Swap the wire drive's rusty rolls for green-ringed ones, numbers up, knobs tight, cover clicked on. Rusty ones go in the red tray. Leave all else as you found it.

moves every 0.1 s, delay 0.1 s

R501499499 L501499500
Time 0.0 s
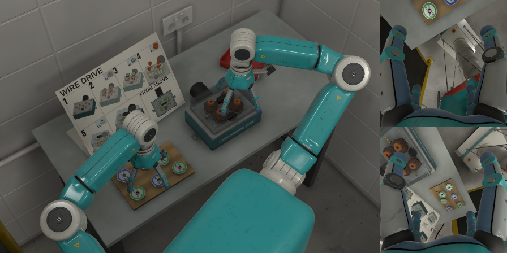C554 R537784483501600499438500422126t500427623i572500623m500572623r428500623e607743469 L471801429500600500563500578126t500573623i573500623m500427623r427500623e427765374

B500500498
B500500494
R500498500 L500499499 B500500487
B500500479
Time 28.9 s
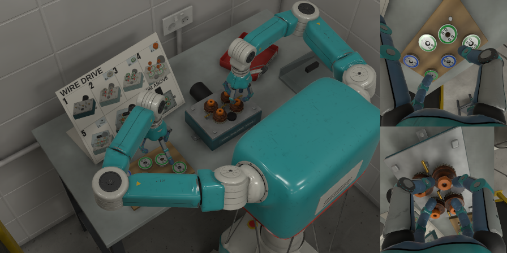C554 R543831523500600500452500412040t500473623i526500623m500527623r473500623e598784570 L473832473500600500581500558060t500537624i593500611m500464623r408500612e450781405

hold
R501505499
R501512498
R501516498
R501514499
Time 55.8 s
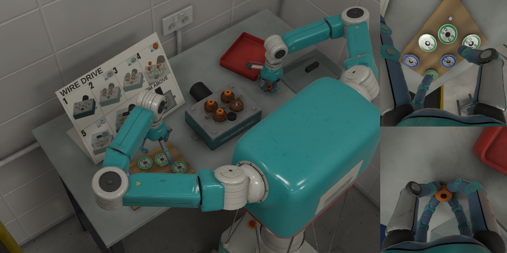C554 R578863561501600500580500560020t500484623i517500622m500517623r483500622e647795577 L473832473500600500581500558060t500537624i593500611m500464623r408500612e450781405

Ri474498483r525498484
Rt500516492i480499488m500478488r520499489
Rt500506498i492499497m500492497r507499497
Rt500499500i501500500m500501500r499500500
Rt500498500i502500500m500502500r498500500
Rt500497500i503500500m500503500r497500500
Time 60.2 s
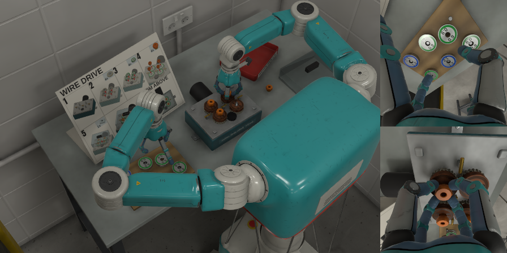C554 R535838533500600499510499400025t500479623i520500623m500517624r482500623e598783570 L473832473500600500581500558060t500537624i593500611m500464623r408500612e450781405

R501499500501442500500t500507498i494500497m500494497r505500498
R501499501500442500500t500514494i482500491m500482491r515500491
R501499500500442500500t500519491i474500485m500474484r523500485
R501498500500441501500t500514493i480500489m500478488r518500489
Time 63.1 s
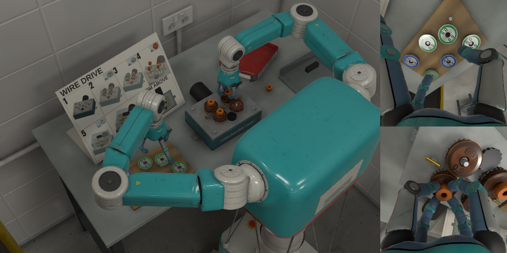C554 R535838534500600500409500459021t500482623i518500623m500517623r484500622e598785570 L473832474500600500581500558060t500537624i593500611m500464623r408500612e450781405

R501498498500513500500t500498500i502500500m500502500r498500500
R501498498500524500500t500497500i503500500m500503500r497500500
R501499498500539500500t500496500i504500500m500503500r497500500
R501499499500551500500t500495500m500506500r495500500
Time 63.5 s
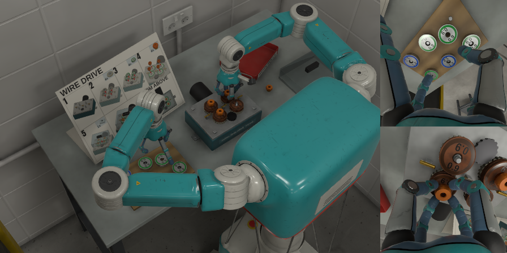C554 R535838533500600500400500493028t500478623i522500623m500520623r480500623e598785570 L473832473500600500581500558060t500537624i593500611m500464623r408500612e450781405

R500499499500557500500t500497500i503500500r495500500
R500498500500559500500
R501498500500559500500r498500500
R501498500500559500500
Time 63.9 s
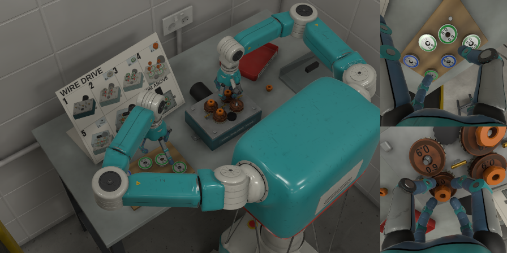C554 R535838533501600500429500570036t500476623i524500623m500525623r475500623e598785570 L473832473500600500581500558060t500537624i593500611m500464623r408500612e450781405

R501499499500560500500
R500499499500559500500
R500499499500559500500
R501498499500559500500
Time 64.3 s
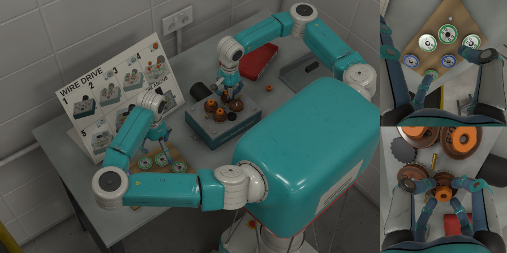C554 R535838533501600500508500600036t500476623i524500623m500525623r475500623e598785570 L473832473500600500581500558060t500537624i593500611m500464623r408500612e450781405

R501498499500559500500
R501498500500559500500
R500499500500560500500
R500499500500559500500
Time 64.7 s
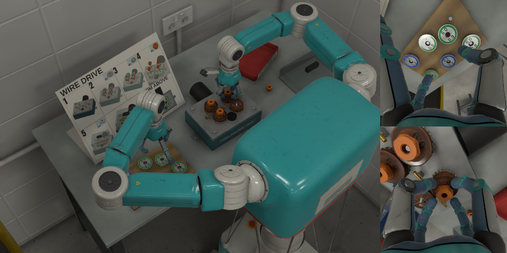C554 R535838533501600499582500558036t500476623i524500623m500525623r475500623e598785570 L473832473500600500581500558060t500537624i593500611m500464623r408500612e450781405

R501498499500559500500
R501498499500559500500
R501499499500560500500
R500499499500559500500
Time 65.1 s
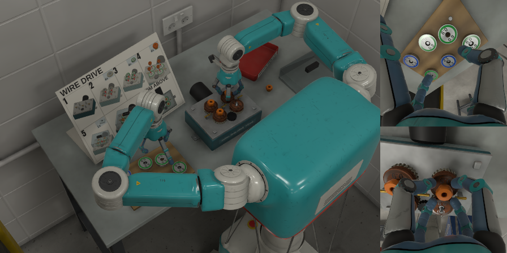C554 R535838533500600499597500474036t500476623i524500623m500525623r475500623e598784570 L473832473500600500581500558060t500537624i593500611m500464623r408500612e450781405

R500498499500559500500
R501498499500559500500
R501499500500560499500
R501499500500559499500
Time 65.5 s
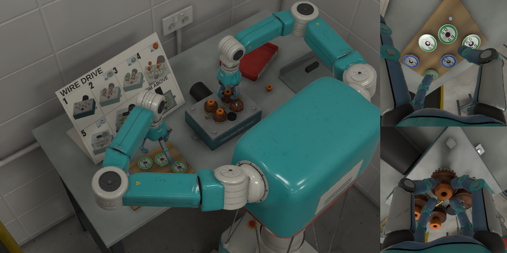C554 R535838533500600500542500409036t500476623i524500623m500525623r475500623e598784570 L473832473500600500581500558060t500537624i593500611m500464623r408500612e450781405

R500499499500559500500
R500498499500555500500
R501498499500534500500
R501499499500513500500
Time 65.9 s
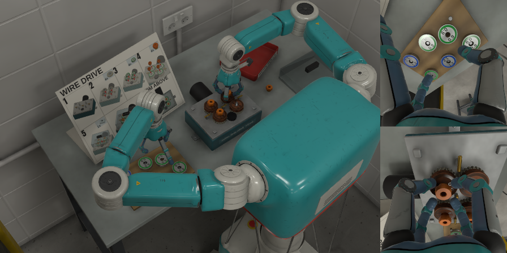C554 R535837533500600500472500404036t500476623i524500623m500525623r475500623e598783570 L473832473500600500581500558060t500537624i593500611m500464623r408500612e450781405

hold
R501499500500500500500
Rt500504500i497500500m500495500r503500500
R500499499500499500500t500505500i496500500r504500500
R500499499500496500500i496500500m500495500r504500500
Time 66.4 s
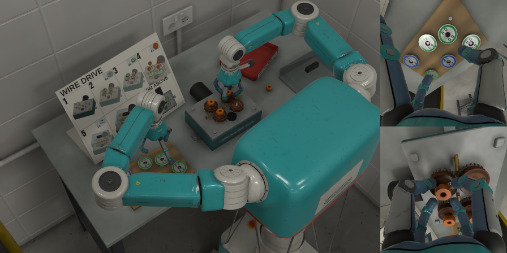C554 R535838533500600500470500405032t500478623i523500623m500523623r476500623e598783570 L473832473500600500581500558060t500537624i593500611m500464623r408500612e450781405

R501499499500488500500t500505500i496500500m500494500r504500500
R501499500500477500500t500499500i496500500m500494500r504500500
R500499499500462500500t500499500i496500500m500494500r504500500
R500499499500449500500i498500500m500499499r504500500
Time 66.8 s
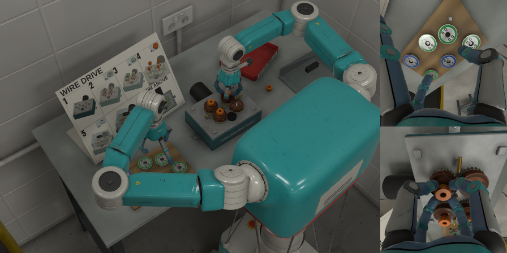C554 R535838533500600500495500400025t500480623i519500623m500518624r481500623e598784570 L473832473500600500581500558060t500537624i593500611m500464623r408500612e450781405

R501498500501442500500i500500499r505500500e500499500
R501498501501440501500t500502499i497500499m500496498r501500499
R500499500500441501500t500509496i486500494m500485493r512500494
R500499500500441500500t500516492i476500487m500474486r522500487
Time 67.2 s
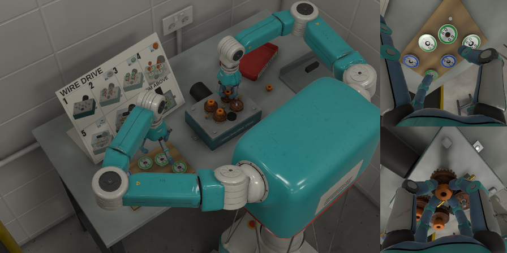C554 R535838533500600500571500429024t500480623i520500623m500518623r483500623e598784570 L473832473500600500581500558060t500537624i593500611m500464623r408500612e450781405

R500498500500440500500t500519489i471500481m500469480r527500482
R500498500500441500500t500518490i472500482
R499498500500441501500r526500483
R499498500500441501500
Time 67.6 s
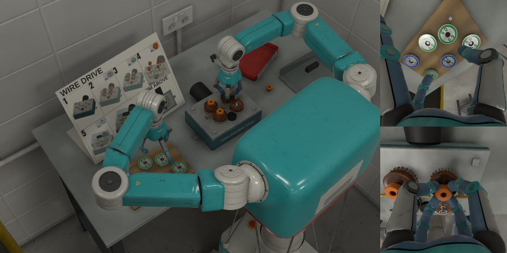C554 R536838533501600500600499509020t500482622i518500622m500516623r484500622e598785570 L473832473500600500581500558060t500537624i593500611m500464623r408500612e450781405

R499498499500441501500
R499498499500442501500
R499498499500441501500
R499498499500440501500
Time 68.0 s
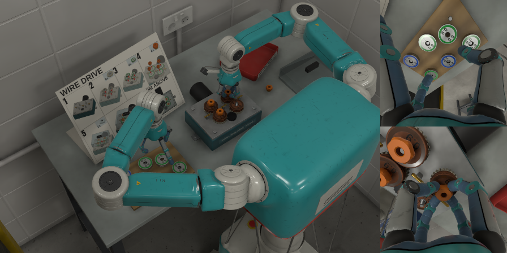C554 R536838534500600500557500582020t500483622i518500622m500516623r484500622e598785570 L473832473500600500581500558060t500537624i593500611m500464623r408500612e450781405

R499498498500441500500
R499498498500440500500
R499498498500441500500e500498500
R499498498500440501500
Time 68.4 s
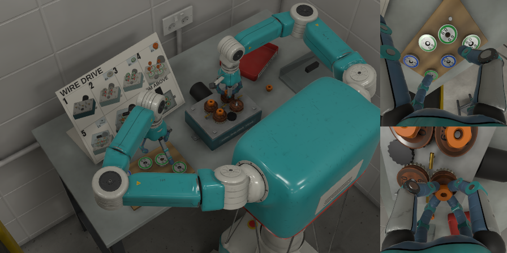C554 R536838534501600501474500597020t500483622i518500622m500516623r484500622e598785570 L473832474500600500581500558060t500537624i593500611m500464623r408500612e450781405

R499498498500441500500
R500498497500441500500
R500498497500440500500
R500498498499441500500
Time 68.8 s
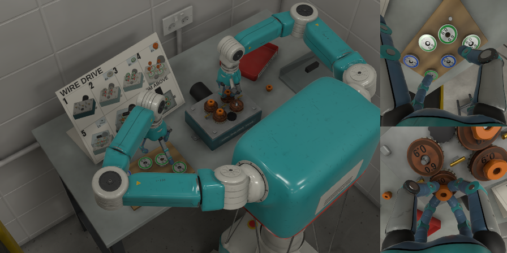C554 R535838534500600501409500542020t500482622i518500622m500516623r484500622e598785570 L473832474500600500581500558060t500537624i593500611m500464623r408500612e450781405

R500498498500441500500
R501498498500444500500
R501498498500464500500t500515492i476501486m500473483r522501486
R501498498500487500500t500516491i474501484m500471481r525501484
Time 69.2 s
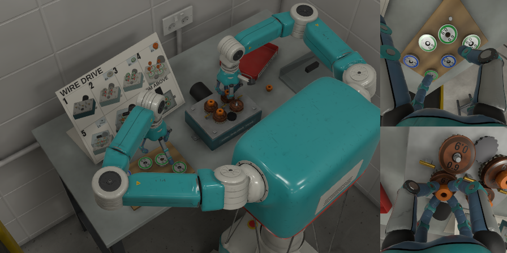C554 R535838534500600500407500463020t500482622i518500622m500516623r484500622e598786570 L473832474500600500581500558060t500537624i593500611m500464623r408500612e450781405

Rt500517491i472501483m500470480
Rr526501483
Rt500513493i478500488m500476486r520500488
R501498498500501500500t500505498i492500497m500491496r507500497
R501498498500504500500t500499500i501500500m500501500r499500500
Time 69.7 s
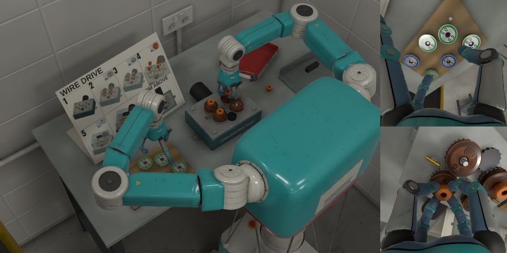C554 R535838534500600500409500459021t500482622i518500623m500516623r484500622e598786570 L473832474500600500581500558060t500537624i593500611m500464623r408500612e450781405

R501498498500512500500t500498500i502500500m500502500r498500500
R501498498500523500500t500497500i503500500m500503500r498500500
R501499499500539500500t500497500i504500500m500503500r497500500
R501499499500552500500t500497500
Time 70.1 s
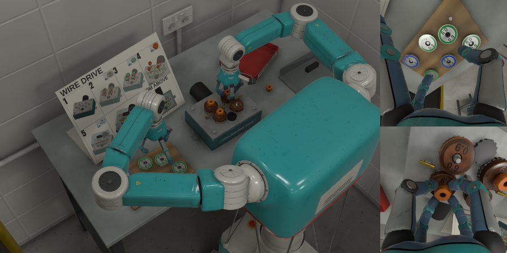C554 R535837533500600500400500492028t500478622i521500623m500519623r480500623e598786570 L473832473500600500581500558060t500537624i593500611m500464623r408500612e450781405

R501499500500558500500t500500499r499500499
R501498500500560500500t500501500m500504500r497500500
R501498500500560500500t500501500i501500500r498500500
R501498499500559500500t500499501i501500500r498500501
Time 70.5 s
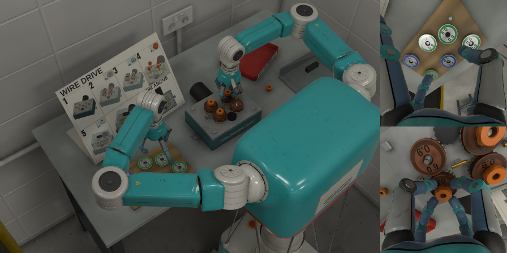C554 R535837533500600501429500571031t500478622i523500623m500523623r477500623e598785570 L473832473500600500581500558060t500537624i593500611m500464623r408500612e450781405

R500499499499559500500t500498501i501500500m500502500r498500500
R500499499500558500500i501500500
R501499500500559500500t500498500r499500500
R501499500500559500500t500499500e502496501
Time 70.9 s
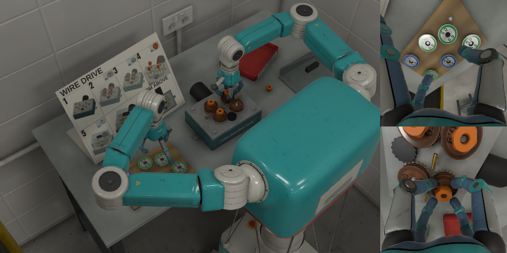C554 R535838533501600500508500600035t500476623i524500623m500524624r476500623e598785570 L473832473500600500581500558060t500537624i593500611m500464623r408500612e450781405

R501499499500560500500
R500498499500559500500
R500498499500559500500
R501498500500559500500
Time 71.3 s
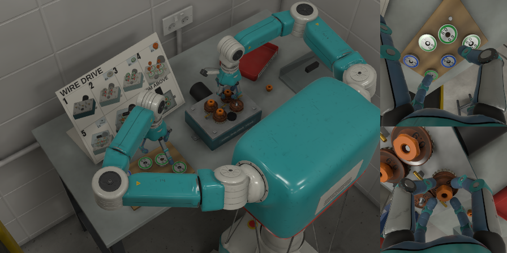C554 R535838533501600500582500557036t500476623i524500623m500525624r475500623e598784570 L473832473500600500581500558060t500537624i593500611m500464623r408500612e450781405

R501499500500559500500
R500499499500559500500
R500499499500559500500
R501499499500559500500
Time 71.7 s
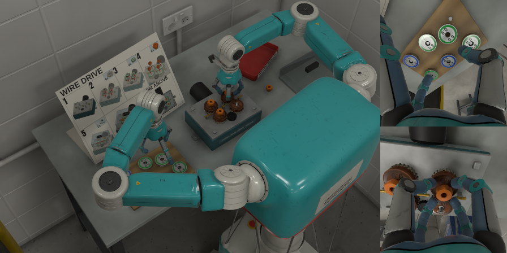C554 R535838533500600499597500474036t500476623i524500623m500525624r475500623e598784570 L473832473500600500581500558060t500537624i593500611m500464623r408500612e450781405

R501498499500559500500
R501498499500559500500
R501499499500559500500
R501499500500559500500
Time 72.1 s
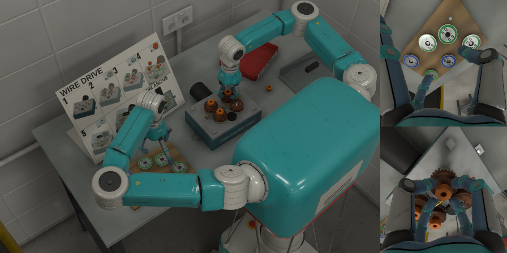C554 R535838533500600500543500410036t500476623i524500623m500525624r475500623e599783570 L473832473500600500581500558060t500537624i593500611m500464623r408500612e450781405

R500499500500559499500
R500499499500555499500
R500499499500535500500
hold
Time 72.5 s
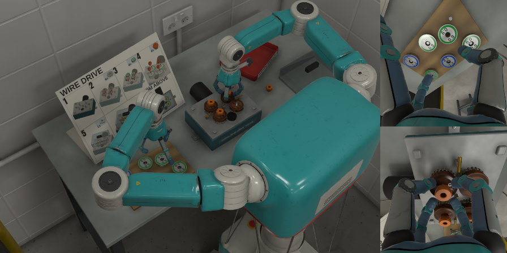C554 R535838533500600500471500404036t500476623i524500623m500525624r475500623e598782570 L473832473500600500581500558060t500537624i593500611m500464623r408500612e450781405

R501498500500502500500
hold
Rt500504500i496500500m500495500r504500500
R500498499500499500500t500505500i495500500m500494500r505500500
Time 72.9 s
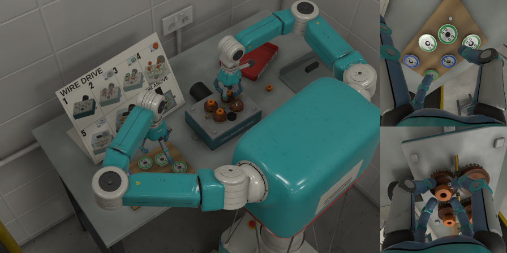C554 R535838534500600500469500405034t500476623i524500623m500524624r476500623e598782570 L473832473500600500581500558060t500537624i593500611m500464623r408500612e450781405

R501499499500496500500t500505500i495500500m500494500r505500500
R501499499500488501500t500505500i495500500m500494499r505500500
R501499499500477501500t500501500i495500500m500494499r505500500
R500498499500461500500t500499500i495500500m500499500r505500500
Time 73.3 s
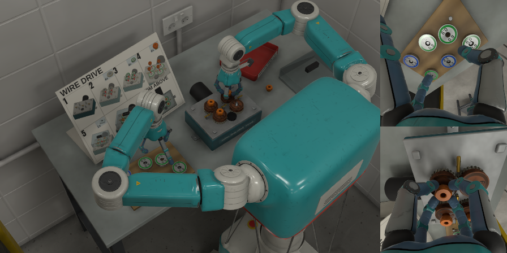C554 R535838533499600500487500401024t500481624i519500624m500518624r481500624e599783570 L473832473500600500581500558060t500537624i593500611m500464623r408500612e450781405

R500499499500448500500t500505498i494500497m500493497r506500497
R500499500500442500500t500514494i483500491m500483491r516500491
R501499500501441500500t500516492i478500487m500479488r519500488
R501498499501441500500i479500488
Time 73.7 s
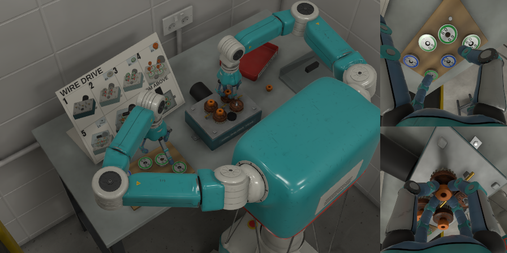C554 R535838533500600500563500422021t500482623i518500623m500516623r483500622e598783570 L473832473500600500581500558060t500537624i593500611m500464623r408500612e450781405

R500498499500441500500r518500490
R500498499500441500500i479500488r519500490
R500498499500441501500t500515492m500479488
R500498499500441501500t500516491i477500486m500477486r521500488
